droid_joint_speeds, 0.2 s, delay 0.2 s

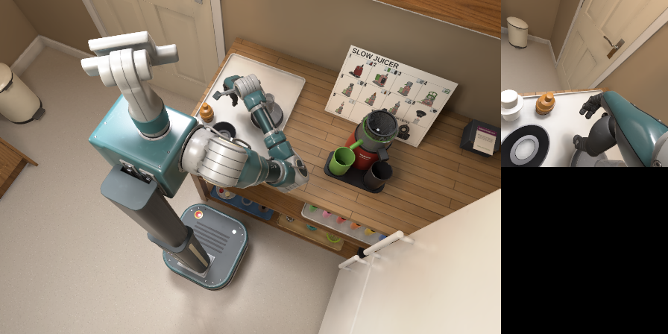R joints 27 27 -48 110 38 -69 8, 460 33 986, -5 5 -100, 68 74 0, 40, tips 15 20 124, 24 74 125, 6 74 125, -10 40 66, -21 39 60. Torso joints 877. Base. Camera -212 -374 2151, 35 17 -92, 43 -90 0

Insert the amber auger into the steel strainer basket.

[0.04, -0.40, -0.31, -0.27, -0.18, 0.12, -0.17, 0.59, 0.000, 0.000, 0.000, 0.000, 0.000, 0.000, 0.000, 0.000, 0.000, 0.000, 0.000, 0.000, 0.000, 0.000, 0.000, 0.000, 0.000, 0.000, 0.00]
